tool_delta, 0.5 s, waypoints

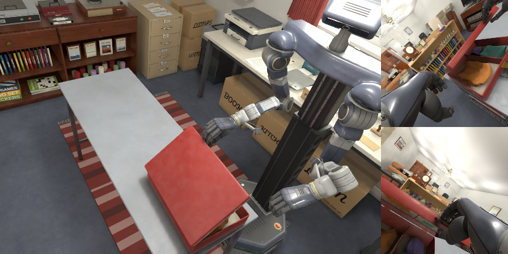R 199 839 815, -56 75 -35, -64 -66 -38, 19, tips 15 30 124, 21 63 124, 4 64 125, -12 65 122, -27 67 109. L 443 842 523, -14 99 -1, 98 14 12, 45, tips 15 -17 124, 21 -77 125, 4 -77 125, -13 -77 122, -27 -79 109. Base. Camera 1120, 9 68 73, 99 -13 0

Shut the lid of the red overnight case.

R500497507500499500504t500501500i501508503m500501501r500500500l500500500 L500499500t500500500i500499500m500500500r500500500l500500500 B500500500
